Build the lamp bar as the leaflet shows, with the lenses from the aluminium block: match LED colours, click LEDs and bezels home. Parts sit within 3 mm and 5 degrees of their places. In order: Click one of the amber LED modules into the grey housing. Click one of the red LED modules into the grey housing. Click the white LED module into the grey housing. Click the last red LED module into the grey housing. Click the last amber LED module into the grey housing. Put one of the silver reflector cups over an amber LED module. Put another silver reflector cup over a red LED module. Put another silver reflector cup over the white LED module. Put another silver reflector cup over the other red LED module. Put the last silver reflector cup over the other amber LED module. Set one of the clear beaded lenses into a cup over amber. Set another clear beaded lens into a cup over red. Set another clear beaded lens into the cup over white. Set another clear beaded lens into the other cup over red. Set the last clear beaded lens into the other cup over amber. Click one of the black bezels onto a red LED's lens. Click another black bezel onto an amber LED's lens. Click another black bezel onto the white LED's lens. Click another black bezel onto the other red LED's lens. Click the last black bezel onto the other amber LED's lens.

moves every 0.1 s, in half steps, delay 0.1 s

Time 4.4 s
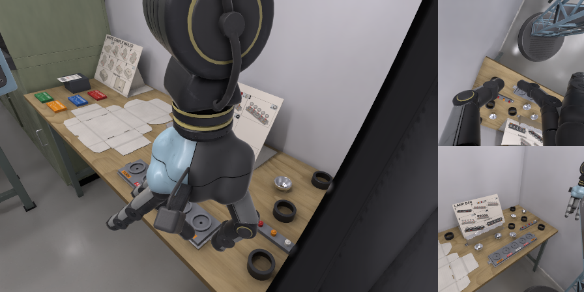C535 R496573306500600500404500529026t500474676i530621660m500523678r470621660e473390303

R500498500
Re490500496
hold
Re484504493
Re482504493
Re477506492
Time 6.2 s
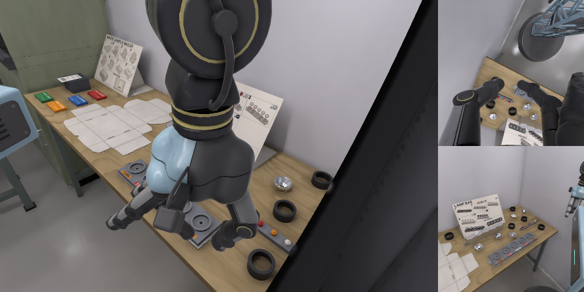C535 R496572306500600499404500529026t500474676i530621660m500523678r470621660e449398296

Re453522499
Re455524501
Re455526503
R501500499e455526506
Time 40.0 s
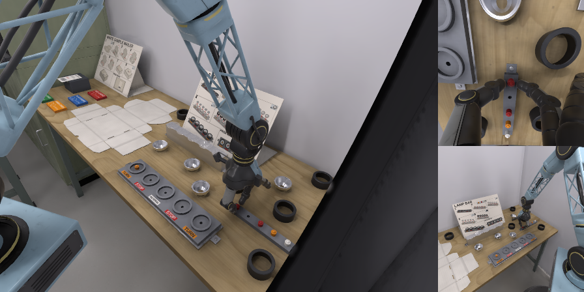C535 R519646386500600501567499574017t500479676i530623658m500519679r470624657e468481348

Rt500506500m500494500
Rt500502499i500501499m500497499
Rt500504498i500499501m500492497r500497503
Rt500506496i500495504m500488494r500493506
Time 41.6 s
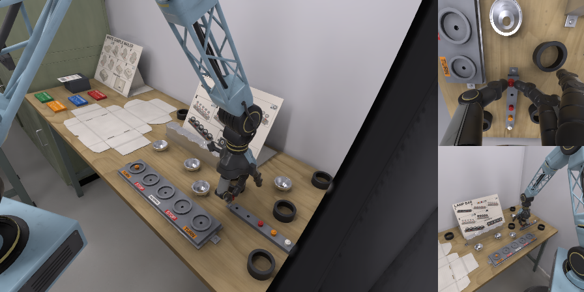C535 R510636389501600501568499574010t500482676i530598675m500516678r470600675e456472347

R399490535
R397494537
R396494538
R394494537
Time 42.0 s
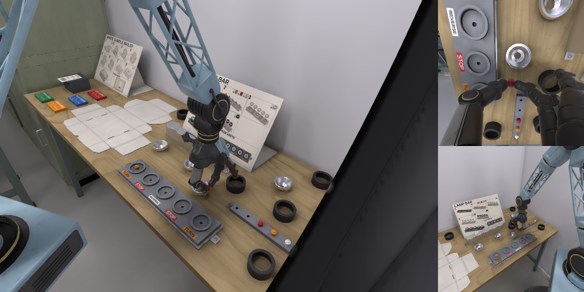C535 R487634398501600501568499574010t500482676i530595676m500516678r470600675e444468351

R394492537e451484513
R397494537e454486513
R397494537e454488516
R397496537e452490518
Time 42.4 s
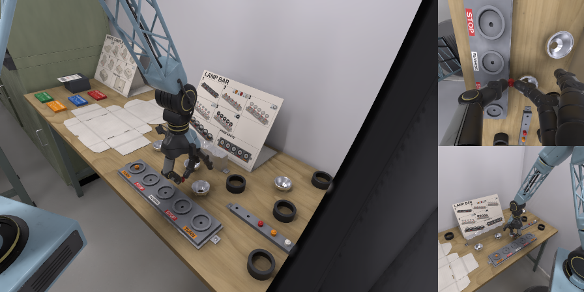C535 R469633404501600501568499574010t500482676i530595676m500516678r470600675e434465355

R400498537e456492519
R410506532
R424518527
R445530519
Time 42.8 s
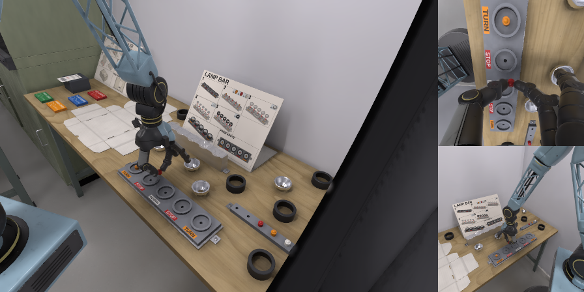C535 R449633412501600501568499574010t500482676i530595676m500516678r470600675e426464360

R472532509
R494524503
R501512499
hold
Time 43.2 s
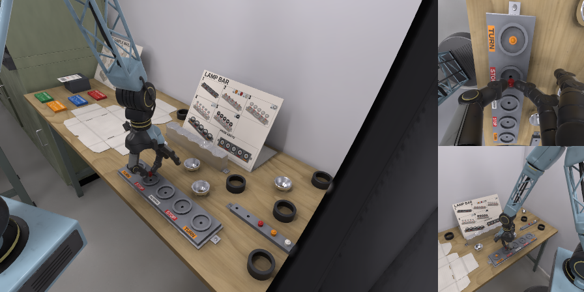C535 R444639413501600501568499574010t500482676i530595676m500516678r470600675e426467365

hold
hold
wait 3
R500506500
R499512499
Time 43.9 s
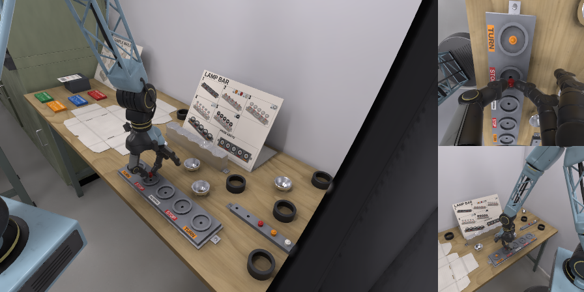C535 R444639414500600501567499574010t500482676i530595676m500516678r470600675e427467365

R497514500
R499512499
R500508500
R500506500
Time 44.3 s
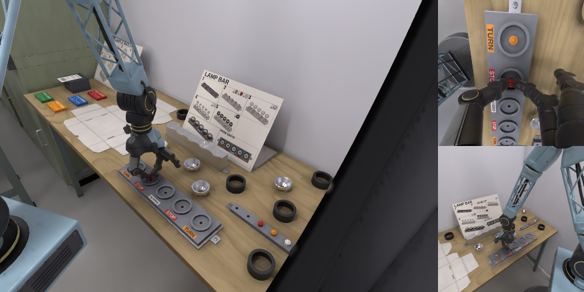C535 R444642413500600501568499574010t500482676i530595676m500516678r470600675e427468367

hold
hold
hold
hold
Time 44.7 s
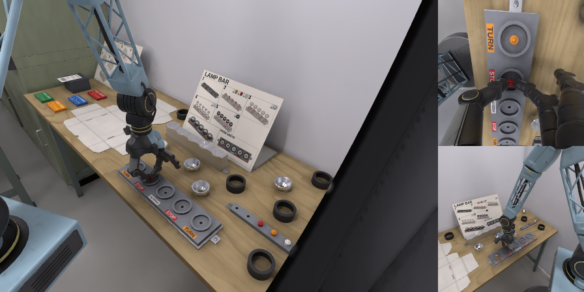C535 R444642413500600501568499574010t500482676i530595676m500516678r470600675e427468368

hold
hold
Rt500508497m500490497
hold
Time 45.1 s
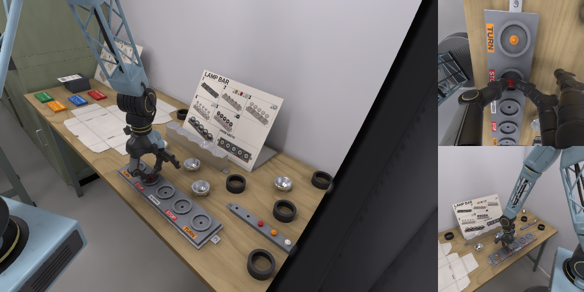C535 R444642413500600501567499574010t500482676i530595676m500516678r470600675e427468368

hold
Rt500513495i500503498m500482493r500502499
Rt500520491i500504498m500472487r500502498
Rt500522490i500502499m500470485r500501499
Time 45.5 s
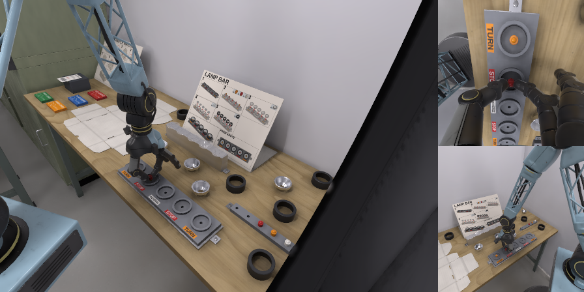C535 R444642413500600501567499574009t500483676i530597675m500515678r470601674e427468368

R500502500i500499500m500470485r500499500
R500506500504500496500t500522490r500496502
R500510500508500491500i500498501
R499512499511500489500i500499501r500496502
